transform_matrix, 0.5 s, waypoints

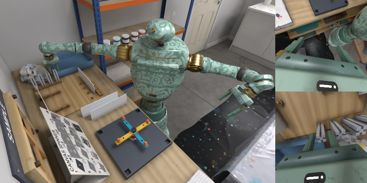R 143 -802 124, -1 -1 -100, 77 -64 0, 44. L 360 411 274, 15 -54 -83, -96 -27 1, 110. Base. Camera 1060 34 934, -72 -12 -68, -21 98 4
right matrix: 0.639 0.769 -0.010 0.143 0.769 -0.639 -0.009 -0.802 -0.013 -0.002 -1.000 0.124; gripper: 0.044
left matrix: 0.230 -0.962 0.145 0.360 -0.795 -0.272 -0.543 0.411 0.562 0.009 -0.827 0.274; gripper: 0.110
base: 0.000 0.000 0.000

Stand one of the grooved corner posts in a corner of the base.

right matrix: 0.640 0.769 -0.007 0.143 0.769 -0.640 -0.009 -0.802 -0.011 0.001 -1.000 0.109
